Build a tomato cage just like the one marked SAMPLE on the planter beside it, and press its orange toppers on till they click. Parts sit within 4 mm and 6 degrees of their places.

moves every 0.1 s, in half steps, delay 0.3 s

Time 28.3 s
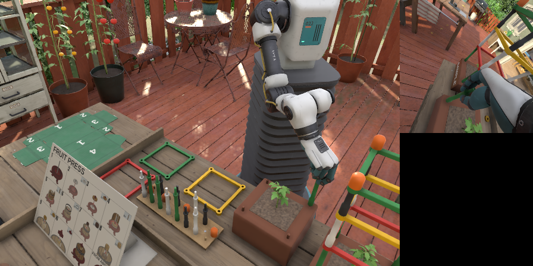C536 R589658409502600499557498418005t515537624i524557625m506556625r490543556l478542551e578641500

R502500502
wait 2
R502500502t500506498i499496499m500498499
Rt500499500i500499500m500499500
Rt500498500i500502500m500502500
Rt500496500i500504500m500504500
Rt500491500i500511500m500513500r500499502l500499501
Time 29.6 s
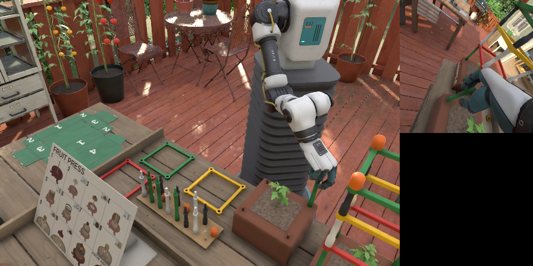C536 R589659409502600499557498418026t515526625i524568625m506568625r490541558l478541553e578642500

R502486502r500500502
R502466502r500500502
R502446502r500500502
R502434502r500500502
R498430502
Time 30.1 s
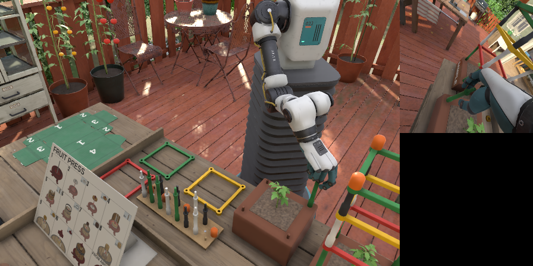C536 R589657409502600499557498418028t515525625i524568625m506568625r490540564l479539559e578641500

R492426503r500500501
R468440505500504500500
R436466507500510500500
R404494508500514500500
R388512509500516500500
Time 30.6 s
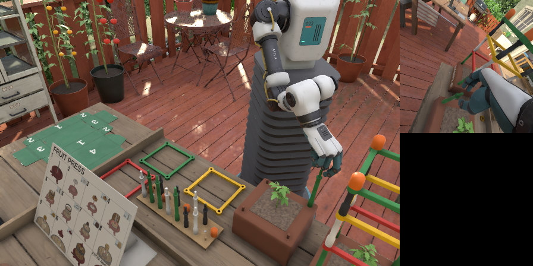C536 R588643409502600498557498418028t515525625i524568625m506568625r490540566l479539559e577636494

R384520507500516500500
R386524507502516502500
R388524507502516502500
R386524509500516500500
R384524509500516500500
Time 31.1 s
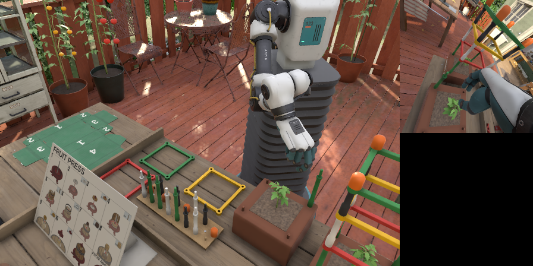C536 R564644410501600498547498412028t515525625i524568625m506568625r490540566l479539559e555639497

R384524509500516500500
R384524507500516502500
R386524507500516502500
R386522507500516502500
R386522509500516500500
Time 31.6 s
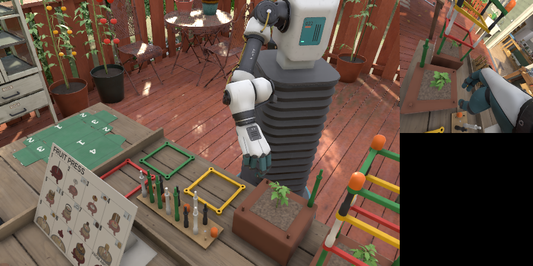C536 R536650412501600499535499406028t515525625i524568625m506568625r490540566l479539559e531638505

R386522509500516500500
R386524509500518500500
R384524507500518502500
R386524507500516502500
R396528506498514502500
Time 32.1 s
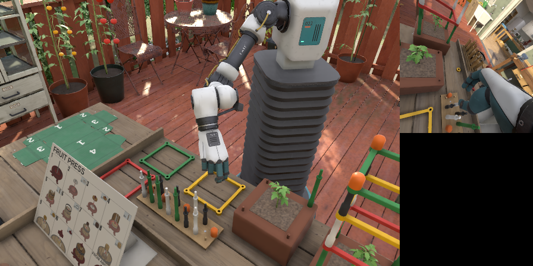C536 R508657413501600500522500402028t515525625i524568625m506568625r490540566l479539559e516631511

R414540507500512502500
R440552507500508502500
R470556504
R492558503498502500500
R502554502
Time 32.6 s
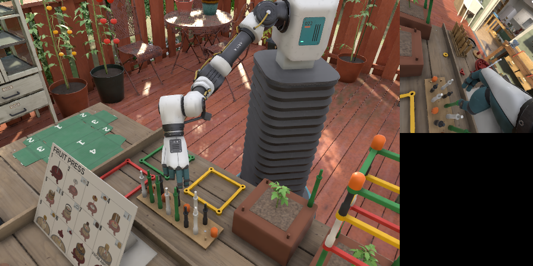C536 R483665414500600500510500401028t515525625i524568625m506568625r490540566l479539559e511625510

R504552504
R502544504500500502500
R502532502
R502516502
hold
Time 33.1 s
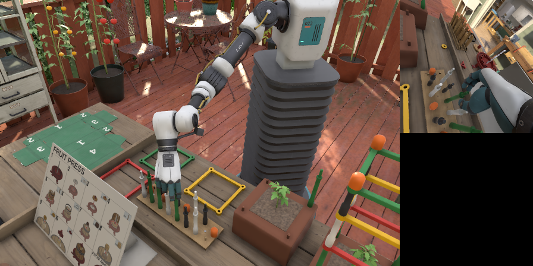C536 R481679414500600500509500400028t515525625i524568625m506568625r490540566l479539559e515628509

R502496504
hold
hold
Rt500506500i500495500m500495500
hold
Rt500505500i500495500m500495500
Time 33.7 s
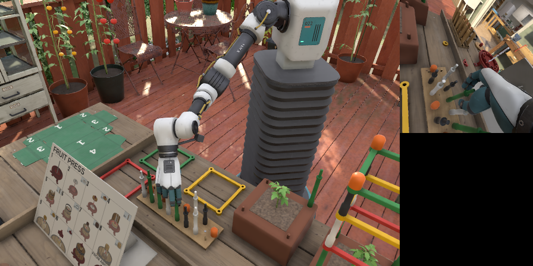C536 R481683414500600500509500400028t515525625i524568625m506568625r490540566l479539559e516628508

Rt500505500i500495500m500495500
Rt500504500i500495500m500495500
Rt500505500i499495500m500495500
Rt500505500i499494500m500495500
Rt500501500i500496500m500495500
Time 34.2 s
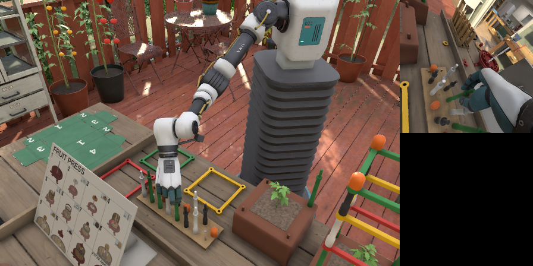C536 R481683414500600500509500400011t515534625i524560626m506560625r490540566l479539559e516628508

Ri500500499m500494500
Rt500506498i499497499m500499499
Rt501512496i499495498m500499498r500500498l500500499
Rr500500497l501500497
R502484504t501510497m500497498
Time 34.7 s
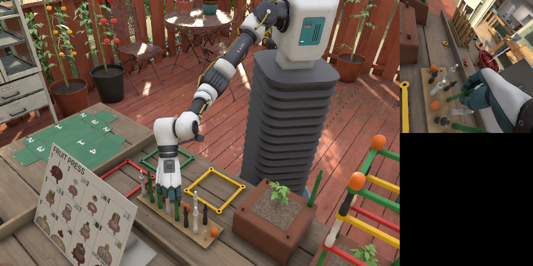C536 R481683414500600500509500400007t515534625i524558626m506554626r490540566l479539559e516628508

R502462504i499494498m500496498r500500497l501500497
R502432504r500500497
R502410502l500500498
R504398502i498494498r500500497l500500498
R508392499
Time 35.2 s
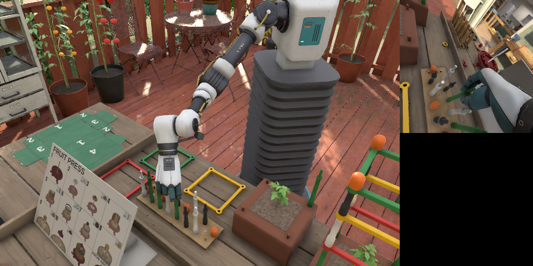C536 R481675414500600500509500400005t515537624i525557626m506556625r490540561l479539555e514627510

R527398492t502509497r500501497l500501498
R555410480
R584434467
R605460459r499501499l500501499
R615478455500500498500
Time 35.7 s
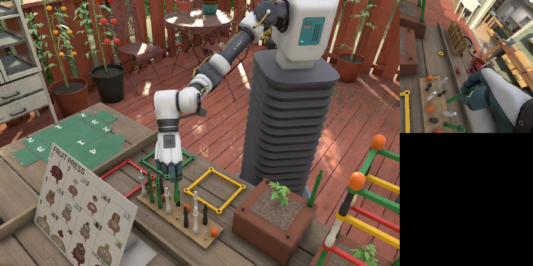C536 R485655413499600500509500400005t515537624i524558626m506556625r491541558l479540553e510623509

R619484452
R617484453498500500500t503509498r500501499l500501499
R617486455
R617486455498500500500
R619484454t502510497i499493498r500501499
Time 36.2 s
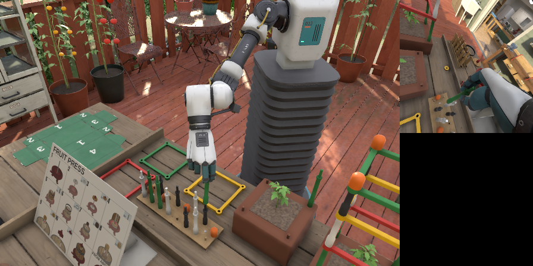C536 R514648400500600499508499400005t515536624i524558626m506555625r490542556l478541551e528628498

R619484452
R619486454
R619486452498500500500t502510497
R619486454
R609494457i498492497
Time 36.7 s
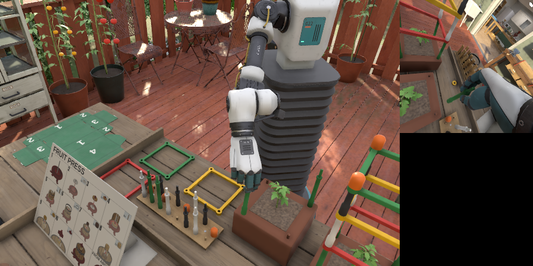C536 R539646390500600499508499400005t515537624i525558626m506555625r490543556l478542551e550627487

R595510464t502511496
R568528474498500500500
R537538489
R512532497
R502518502m500496498
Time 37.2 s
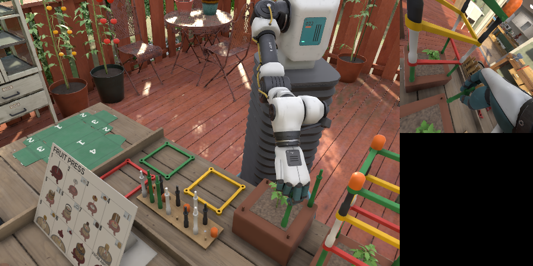C536 R564649379500600498508498400004t515537624i525557626m506555625r490543556l478542551e568620481

Rt503512496i497492497
hold
hold
hold
hold
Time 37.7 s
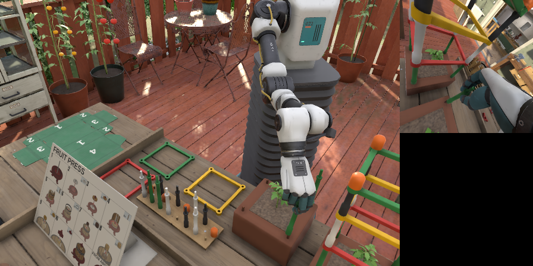C536 R564652379501600497508497400005t516537624i524558626m506555625r490543556l478542551e569621482

hold
R500500506498500496500
R499502508495500492500
R499504508
R498502506
R502508504
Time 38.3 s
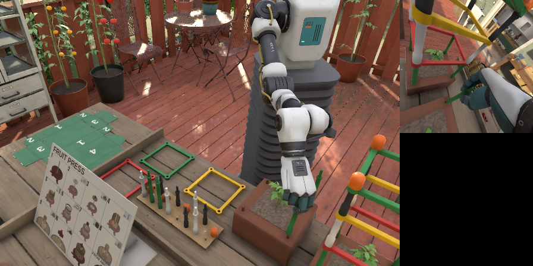C536 R564653379503600496508496400005t516537624i523558626m506555625r490543556l478542551e568623483

R502512502
R502514502
R500514502
R500514504
R502510504t501512497i499491497m500497499
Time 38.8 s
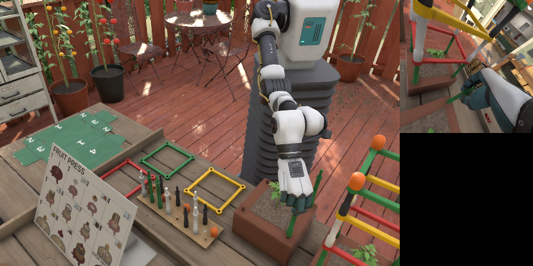C536 R564656380504600495508495400005t516537624i523558626m506555625r490543556l478542551e568624483

R502506502
hold
hold
hold
hold
